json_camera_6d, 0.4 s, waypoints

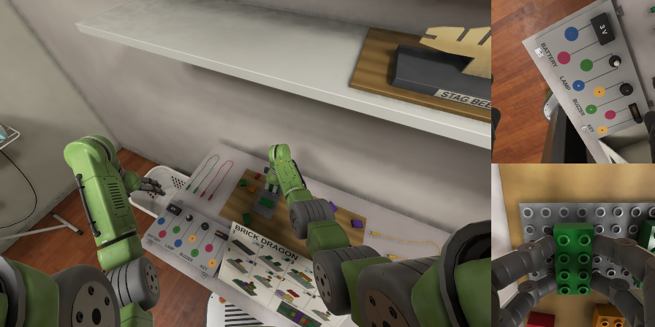R 132 115 966, 0 59 80, -42 73 -54, 25, tips 19 -19 146, 18 21 146, -18 20 146, -18 -20 146. L -357 125 665, 0 58 81, 81 -47 34, 126, tips 18 74 147, 18 -74 147, -18 -74 147, -18 74 147. Base. Camera 896, 0 -58 -81
{"right": {"position": [0.132, 0.115, 0.966], "rotation": [0.910, 0.333, -0.249, -0.415, 0.732, -0.540], "gripper": 0.025, "thumb": [0.019, -0.019, 0.146], "index": [0.018, 0.021, 0.146], "middle": [-0.018, 0.020, 0.146], "ring": [-0.018, -0.020, 0.146]}, "left": {"position": [-0.357, 0.125, 0.665], "rotation": [-0.581, -0.662, 0.474, 0.814, -0.474, 0.336], "gripper": 0.126, "thumb": [0.018, 0.074, 0.147], "index": [0.018, -0.074, 0.147], "middle": [-0.018, -0.074, 0.147], "ring": [-0.018, 0.074, 0.147]}, "base": [0.000, 0.000, 0.000]}

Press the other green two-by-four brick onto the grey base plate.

{"right": {"position": [0.132, 0.121, 0.973], "rotation": [0.909, 0.333, -0.248, -0.416, 0.732, -0.539], "gripper": 0.010, "thumb": [0.019, 0.011, 0.129], "index": [0.018, -0.022, 0.120], "middle": [-0.018, -0.022, 0.120], "ring": [-0.018, 0.021, 0.121]}, "left": {"position": [-0.357, 0.125, 0.665], "rotation": [-0.581, -0.662, 0.474, 0.814, -0.474, 0.336], "gripper": 0.126, "thumb": [0.018, 0.074, 0.147], "index": [0.018, -0.074, 0.147], "middle": [-0.018, -0.074, 0.147], "ring": [-0.018, 0.074, 0.147]}, "base": [0.000, 0.000, 0.000]}
